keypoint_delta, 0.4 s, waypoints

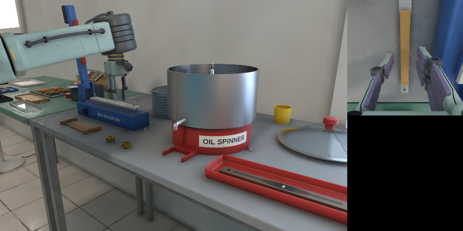R -226 233 1050, 0 100 -1, -65 -1 -76, 42. Base. Camera 1048, 0 29 96, 100 2 0

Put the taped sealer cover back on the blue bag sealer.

R495532504500500501500500501 B500500500
